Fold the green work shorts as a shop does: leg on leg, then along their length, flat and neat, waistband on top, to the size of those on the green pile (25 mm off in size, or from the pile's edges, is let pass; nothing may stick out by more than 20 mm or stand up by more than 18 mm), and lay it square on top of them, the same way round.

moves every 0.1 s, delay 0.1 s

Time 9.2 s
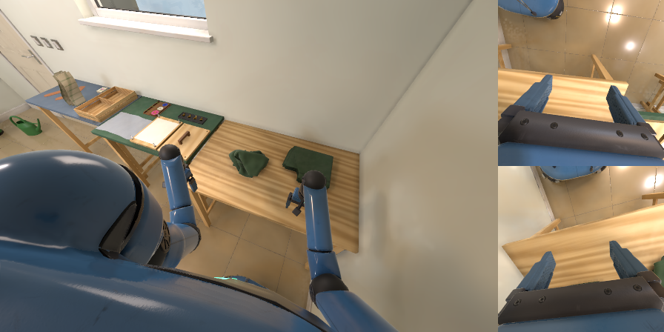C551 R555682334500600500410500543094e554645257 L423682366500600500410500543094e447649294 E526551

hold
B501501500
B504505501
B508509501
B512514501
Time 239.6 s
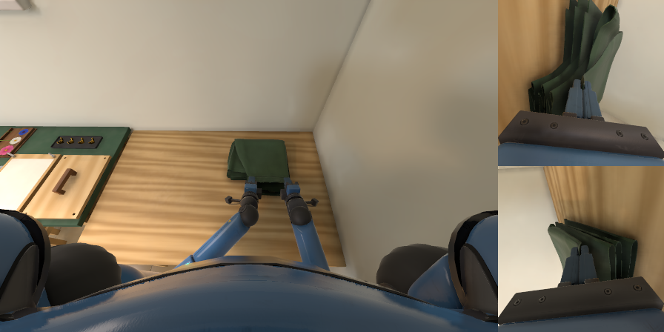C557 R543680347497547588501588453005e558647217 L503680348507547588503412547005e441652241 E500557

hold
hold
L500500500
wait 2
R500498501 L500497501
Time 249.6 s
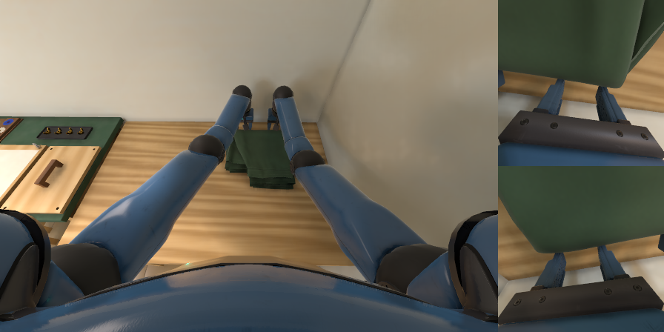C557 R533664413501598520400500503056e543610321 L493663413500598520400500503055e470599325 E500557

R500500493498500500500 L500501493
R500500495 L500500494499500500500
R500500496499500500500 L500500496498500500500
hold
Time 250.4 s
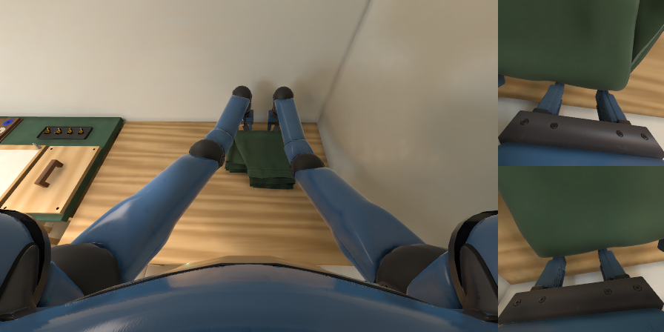C557 R533664410501598517400500503056e543612320 L493664411500599517400500503055e469600324 E500557

R500498501 L500498501501500500500
R500496504501500500500 L500497504502500500500
R500495507502500500500 L500496507502500500500
R501495507503500500500 L500495508502500500500
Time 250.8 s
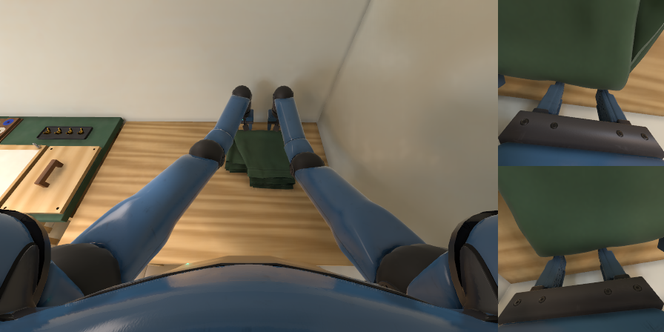C557 R533663411501598518400500503056e543610322 L493663412500598519400500503055e470599325 E500557

R501496505 L500496505502500500500
R500498502
L500499500
hold
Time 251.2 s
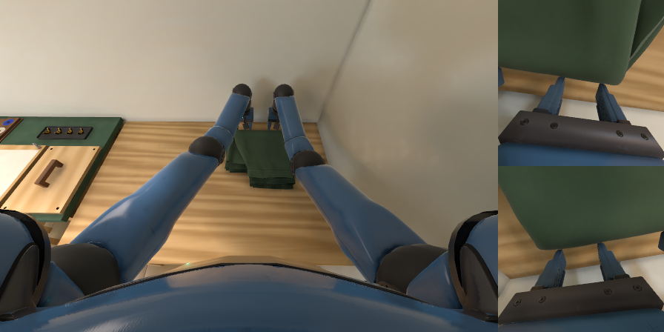C557 R533662413501598520400500503056e543609322 L493662414500598521400500503055e470598325 E500557

hold
R500498500 L500497500
R500492500e500493500 L500492500e500492500
R500484500e500485500 L500484499e500484500
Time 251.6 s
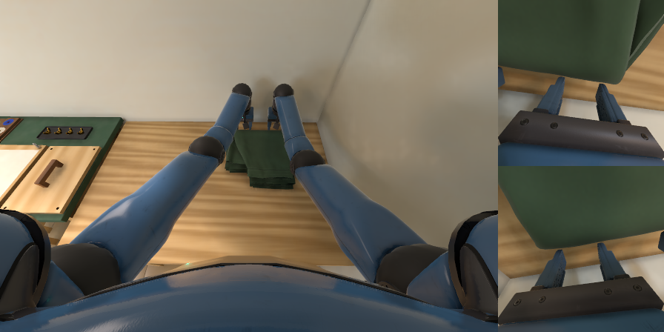C557 R533661413501598520400500503056e543609322 L493661414500598521400500503055e470598325 E500557

R500478499e500480500 L500477499e500480499
R500474498e500479500 L500474499e500481499
R500476499e500480500 L500476499e500480500
R500480500e500480500 L500480499e500480500
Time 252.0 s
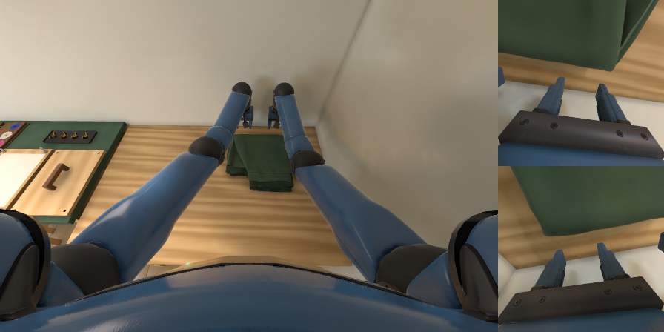C557 R533660413501598521400500503056e543609322 L493660414501598521400500503055e470599325 E500557

R500480500e500480500 L500480500e500480500
R500480500e500480500 L500481500e500480500
R500481500e500480500 L500481500e500480500
R500480500e500481500 L500480499e500480500
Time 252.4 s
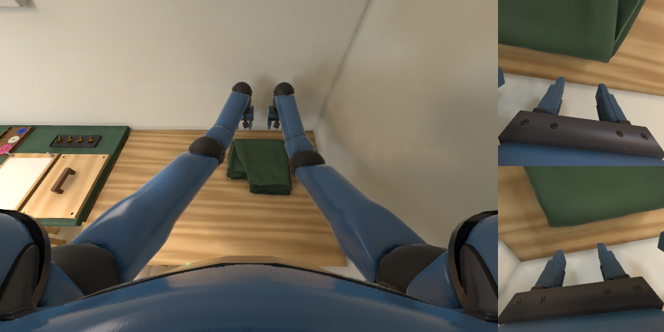C557 R533660413501598520400500503056e543609322 L493660414500598521400500503055e470598325 E500557

R500480499e500481500 L500480499e500481500
R500483499e500481499 L500484499e500480500
R500490500e500484499 L500490500e500482500
L500496500
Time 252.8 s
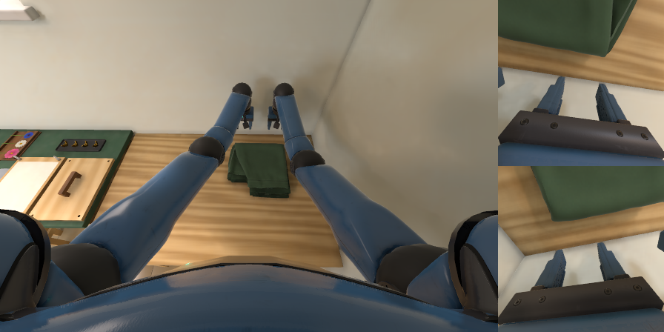C557 R533662413501598520400500503056e543609322 L493662414500598521400500503055e470598325 E500557

hold
hold
hold
hold
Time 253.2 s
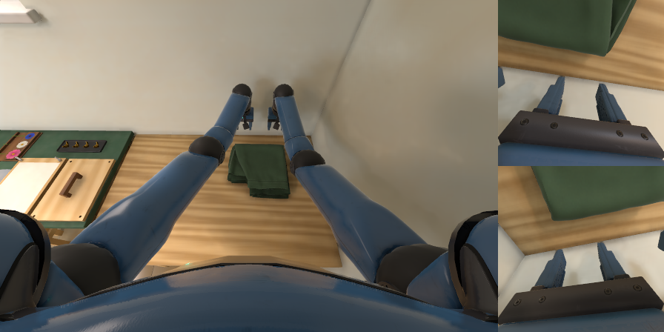C557 R533662413501598520400500503056e543609322 L493662414500598521400500503055e470598325 E500557

R501499494500493499496 L500499494499508501497
R501499489499485497492 L500499489499515502493
R502500485498483497500 L499500485499517503500
R503500483498483497490 L499500483498517503489
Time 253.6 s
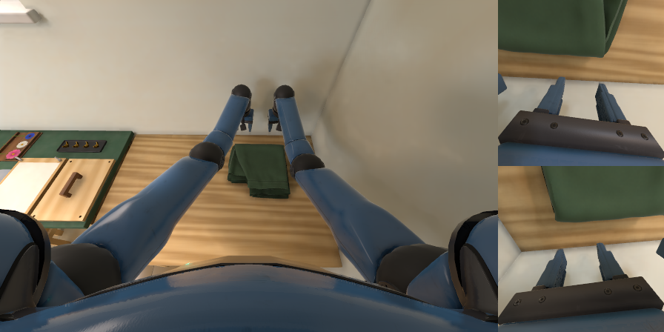C557 R533662410500598520401503489048e544612320 L493662411501598520402498517048e469602323 E500557

R504501481498483497500 L500501481498516503500
R503501480498483497496 L500501480498516503496
R503500479498483497500 L499501479498517504500
R502500479498484497496 L500500479498517503496
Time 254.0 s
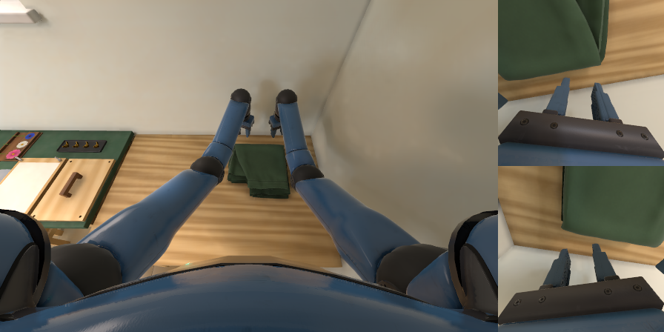C557 R535662402500599517407506463040e545619315 L493662402501599517409494542039e468612318 E500557

R502501480498484497500 L500501479498517503500
R501502480498483497495 L500502480498517503495
R500503480498483498500 L500503480498517503500
R500505479498483498495 L501504480498516502495
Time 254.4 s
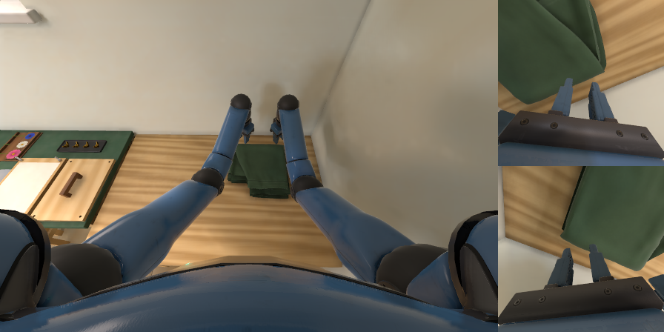C557 R535663392500599514422509438031e546627307 L493663392501599514426491567030e467621310 E500557

R500507478498484498500 L503507479498516501500
R499509477498484498495 L504510477498517501495
R499511476498483499500 L504512476498517502500
R499513476498483499495 L505513476498516502495
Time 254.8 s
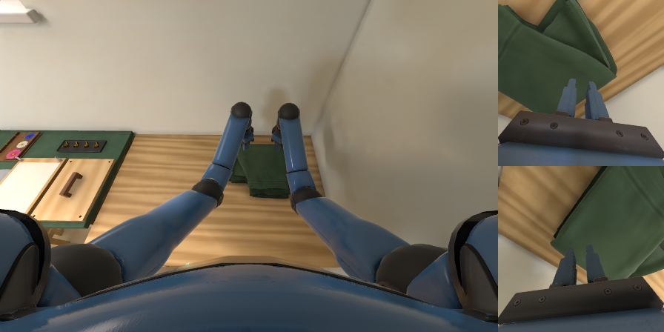C557 R535666383500599512438509422021e546632302 L494666384502599511443492582020e467626305 E500557

R500515477498484498500 L506514477498516502500
R500515477498484498495 L506515477498517501495
R499515478497483499500 L505515478498517501500
R499515479497483499497 L505514479498517502500
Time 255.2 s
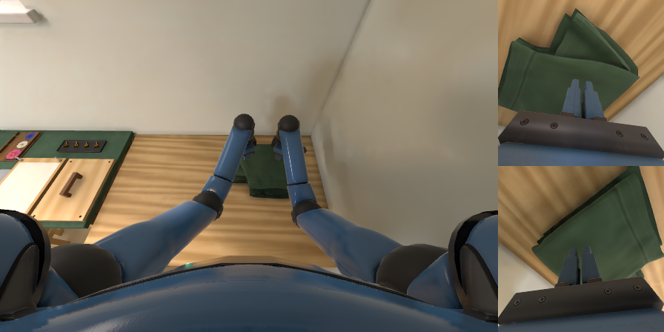C557 R535674372499600508463507407011e547639292 L497674373502600508469493595010e466634296 E500557

R499514481498483499500 L505513481498517502500
R499512483499483498495 L505512483498516501490
R499509486498483498500 L504510486498516501500
R500507489498485499500 L502507489499516502500
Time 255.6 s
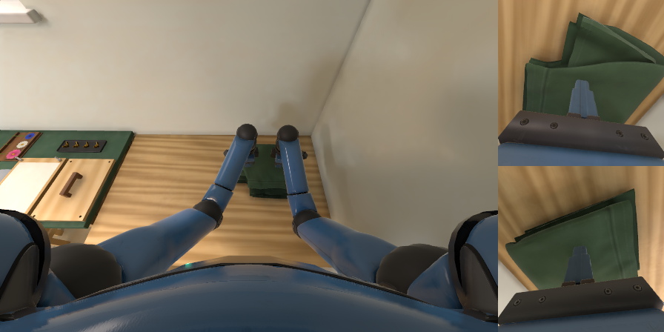C557 R535679364500600505489505401000e547643285 L499679365501600504494496600000e466637291 E500557

R500504494499491499500 L501504494499510501500
hold
hold
hold
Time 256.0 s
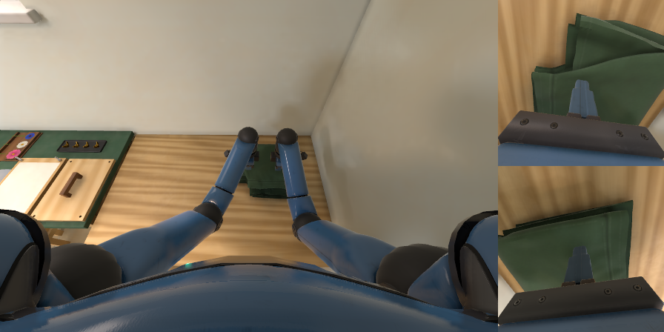C557 R535680362500600504497504400000e547643284 L499680363500600503503497600000e466638290 E500557

R500504502 L500504502
R500509503 L500509504
R500512505499500500500 L500512505
R500514507 L500514506499500500500
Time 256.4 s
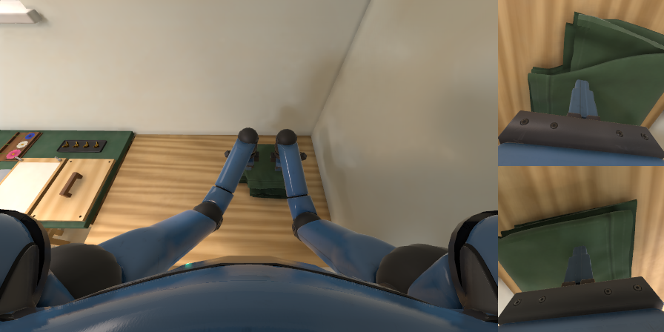C557 R535684364500600503497503400000e547643285 L499683365500600503503497600000e466637291 E500557

R500515507 L500515506
R500514506 L500514506
R500510505500500501500 L500510505500500500500
R500506503 L500507503
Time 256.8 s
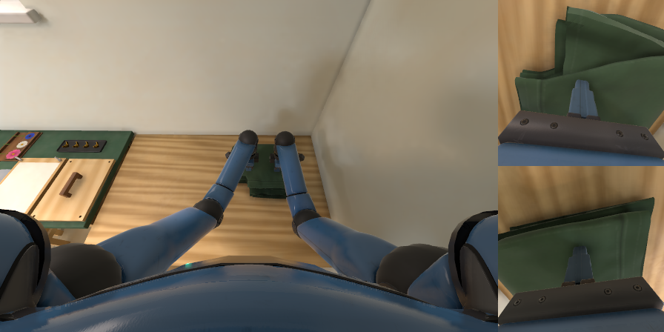C557 R535690367500600502497502400000e547642287 L499689368500600502503498600000e467636293 E500557

R500504501500500500500
hold
R500503501 L500503501
R500503500 L500503500
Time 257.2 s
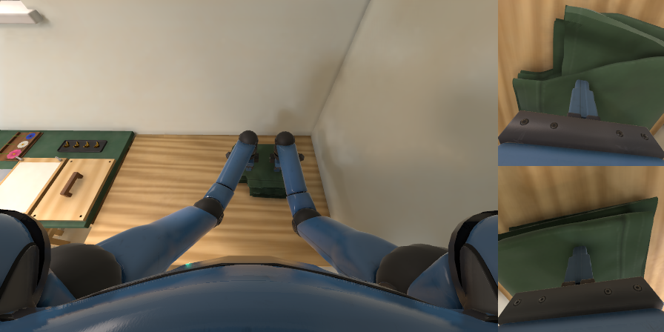C557 R535690367500600503497503400000e547642288 L499690368500600502503498600000e467635294 E500557

R500503498 L500503498
R500503497 L500503497
R500503496 L500503496
R500503495 L500503495
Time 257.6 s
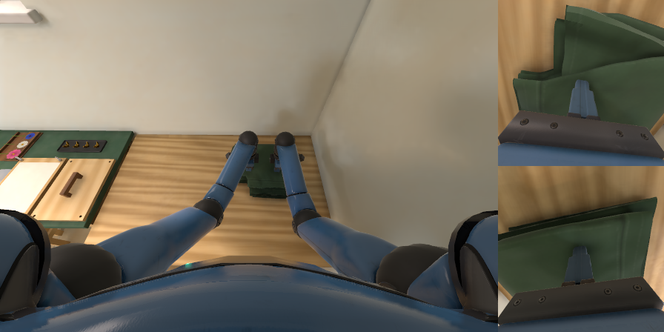C557 R535690366500600503497503400000e547642286 L499690367501600503503497600000e467636293 E500557

R500503495 L500503495
R500503495 L500502495
hold
hold
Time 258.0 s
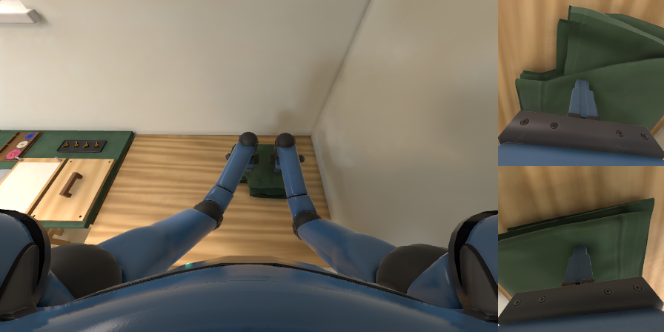C557 R535690365500600503497503400000e547643285 L499690366501600503503497600000e466637292 E500557

hold
R500502497 L500501498
R500500497 L500500498
L500499498
R500500498
R500499498 L500500498
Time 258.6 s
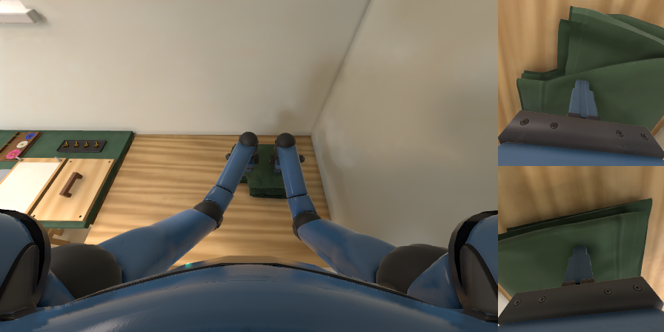C557 R535690365500600503497503400000e547643285 L499689366500600503503497600000e466637292 E500557

R499500497499500500500 L500500498
R499501497 L500500497
R500501497 L500500496
R500500496 L499500496
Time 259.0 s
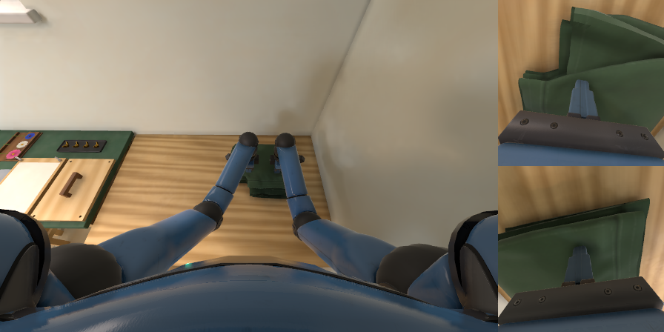C557 R535689364500600502497502400000e547643285 L499689365500600502503498600000e466637291 E500557

R500500495 L499500496
R500501496 L500500497
R500500497 L501500497
R500500497 L500500497
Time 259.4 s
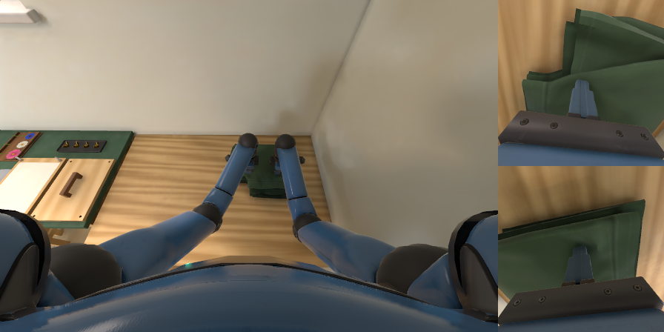C557 R535690363500600502497502400000e547643283 L499689364500600502503498600000e466638290 E500557

L500500498
L500500499
R500500499
hold
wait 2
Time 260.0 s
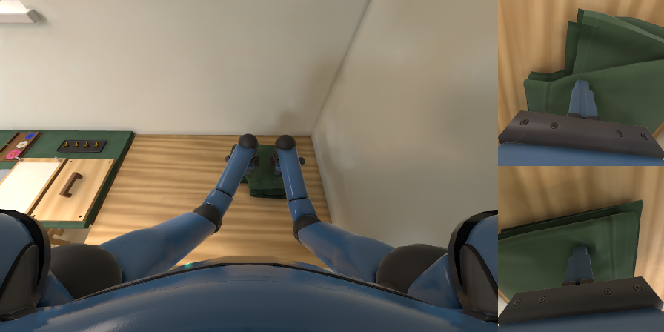C557 R535689362500600502497502400000e547644283 L499689363500600502503498600000e466638289 E500557

R500494499 L500494499
R501488499501500500500 L501488499
R501486499 L501487498501500500500
R502488497501500500500 L502488497
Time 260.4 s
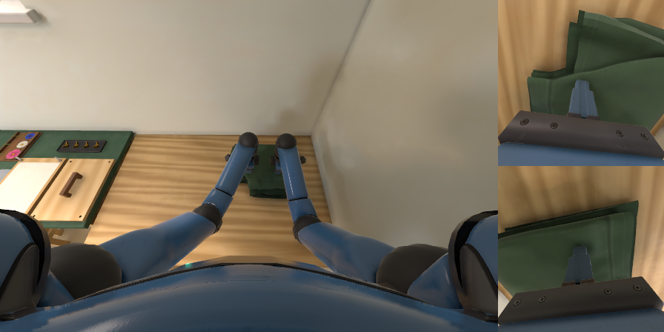C557 R535686361500600503497503400000e548644282 L499686363500600502503498600000e466638289 E500557

R504492491501500500500 L503493491501500500500
R507497484502500500500 L505497485502500500500
R509499477 L507499478
R510499472501500500500 L509499473501500500500
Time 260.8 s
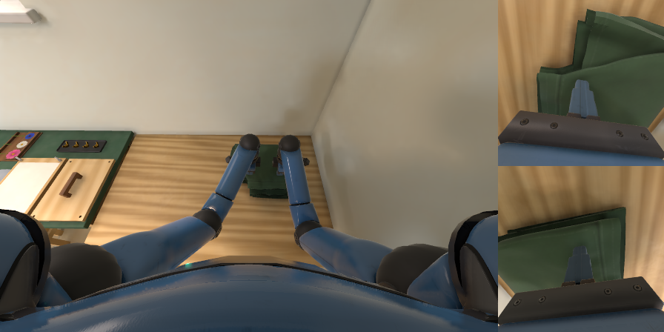C557 R537684356500600505497505400000e549646278 L501683358500600505503495600000e466640285 E500557

R509500474501500500500 L509499475502500500500
R507500479501500499500 L507500480
R504502487501500499500 L503502487
R501505494 L501505494
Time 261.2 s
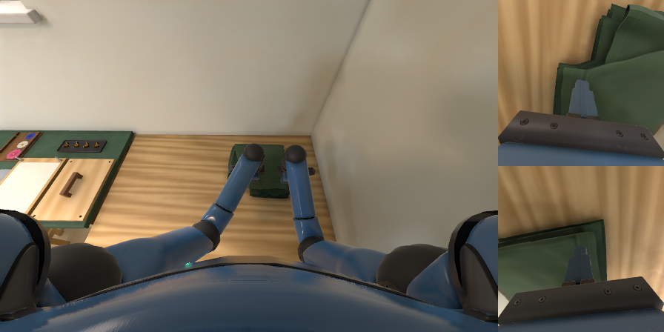C557 R541683346500600507497507400000e550649268 L504683348500600507503493600000e464644278 E500557

R501508497 L501508497
R501511497 L501510497
R501512497 L500512497
R500511498 L500512498
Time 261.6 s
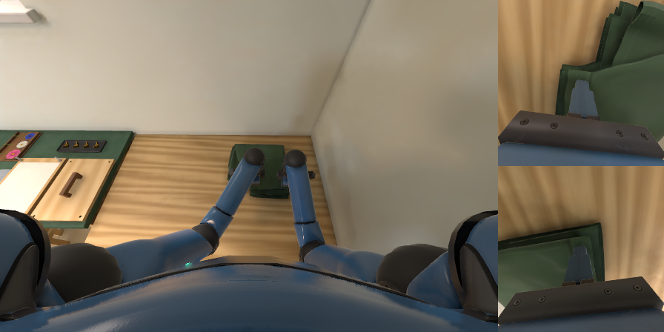C557 R541688344500600507497507400000e551650263 L505688346500600507503493600000e464645275 E500557

R500510498 L500510498
R500508498 L500507498
R500504499 L500504499
hold
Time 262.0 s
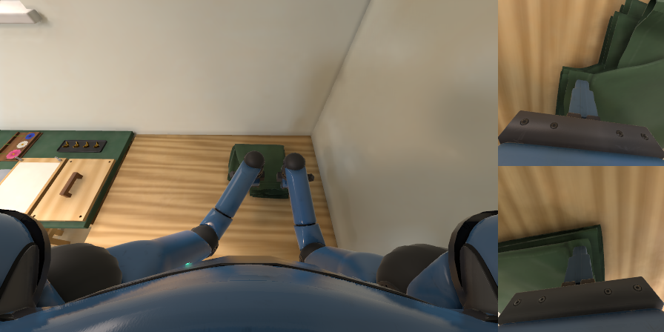C557 R541691344501600508497508400000e551650263 L505690346501600507503493600000e463645275 E500557

hold
R500502499 L500502499
R500501499 L500500499
R500500498 L500499498
R500499498 L500499498
R500500498
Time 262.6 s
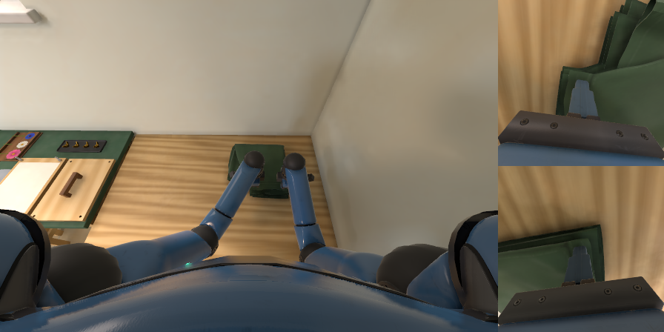C557 R541690344501600508497508400000e551650262 L505690345500600507503493600000e463646274 E500557

R500500498 L500500498
R500500497 L500500497
R500500497
R500500497 L500500497
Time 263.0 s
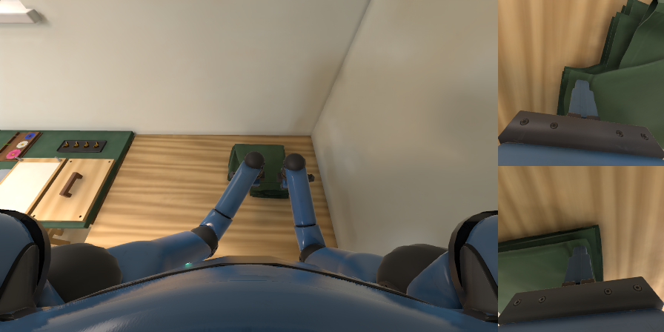C557 R541690343500600508497508400000e551650262 L505690345500600507503493600000e463646274 E500557

R500500497 L500500496
R500500496 L500500496
R500500496 L500500497
R500500496 L500500497
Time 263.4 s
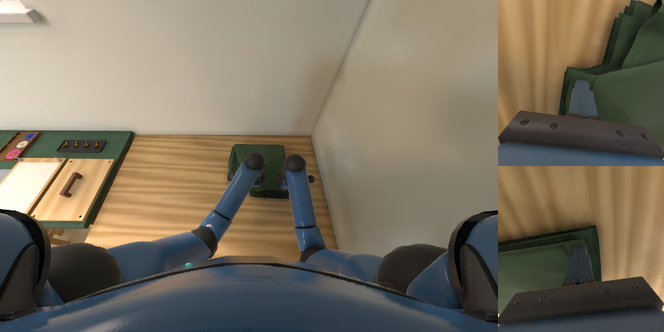C557 R541690342500600507497508400000e551651260 L505690343500600507503493600000e463646273 E500557

R500500497 L500500497
R500500497 L500500497
R500500497 L500500497
L500500498
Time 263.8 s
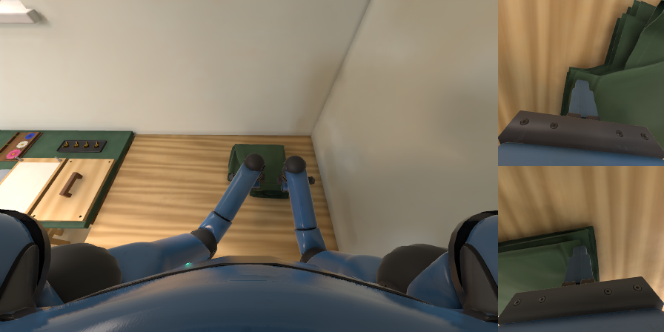C557 R541690340500600507497507400000e552651259 L505690342500600507503493600000e462646272 E500557

R500500499 L500500498
hold
hold
hold
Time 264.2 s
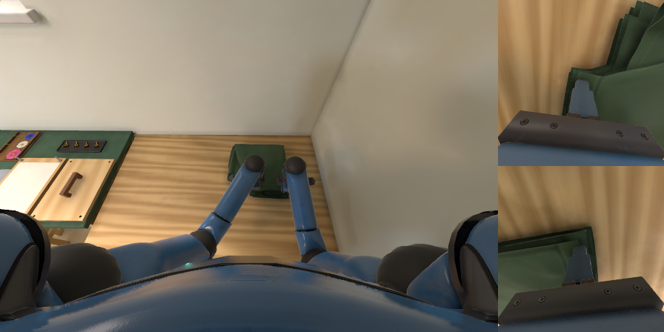C557 R541690340500600507497507400000e552651259 L505690341500600507503493600000e462647271 E500557

R500492499503500500510 L500493500503500500510
R500485499506500500509 L500486499506500500509
R499484497507500500500 L499484498507500500500
R499485497507500500515 L499485497508500500515
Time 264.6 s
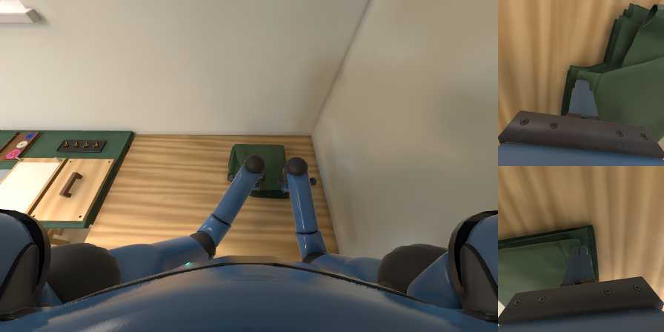C557 R541686339500599513497513401008e552651256 L505686341500599513503487599000e462647270 E500557

R499489497510500500500 L500489497511500499500
R499493497514499500514 L500493497514501499514
R499495495516499500500 L499495495515501499500
R499495493516499500507 L498495493516501499507
